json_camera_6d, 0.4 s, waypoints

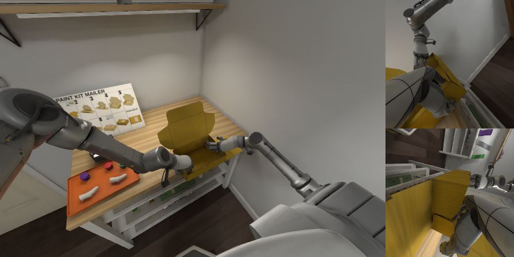R 121 78 803, -51 -21 83, -82 41 -40, 63, tips 12 11 134, 25 90 135, 7 91 136, -11 91 131. L -45 221 694, -11 60 79, -93 23 -30, 3, tips 17 -40 133, 23 -60 135, 6 -58 134, -12 -57 132. Base. Camera 1458, 0 -74 -68
{"right": {"position": [0.121, 0.078, 0.803], "rotation": [0.255, 0.887, 0.386, -0.820, 0.410, -0.401], "gripper": 0.063, "thumb": [0.012, 0.011, 0.134], "index": [0.025, 0.090, 0.135], "middle": [0.007, 0.091, 0.136], "ring": [-0.011, 0.091, 0.131]}, "left": {"position": [-0.045, 0.221, 0.694], "rotation": [0.362, 0.765, -0.532, -0.926, 0.229, -0.299], "gripper": 0.003, "thumb": [0.017, -0.040, 0.133], "index": [0.023, -0.060, 0.135], "middle": [0.006, -0.058, 0.134], "ring": [-0.012, -0.057, 0.132]}, "base": [0.000, 0.000, 0.000]}

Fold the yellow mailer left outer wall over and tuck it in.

{"right": {"position": [0.118, 0.051, 0.753], "rotation": [0.384, 0.915, 0.126, -0.831, 0.401, -0.384], "gripper": 0.063, "thumb": [0.012, 0.011, 0.134], "index": [0.025, 0.090, 0.135], "middle": [0.007, 0.090, 0.136], "ring": [-0.011, 0.091, 0.131]}, "left": {"position": [-0.045, 0.222, 0.695], "rotation": [0.362, 0.764, -0.533, -0.926, 0.229, -0.300], "gripper": 0.000, "thumb": [0.012, -0.070, 0.119], "index": [0.022, -0.043, 0.127], "middle": [0.005, -0.045, 0.127], "ring": [-0.011, -0.054, 0.131]}, "base": [0.000, 0.000, 0.000]}
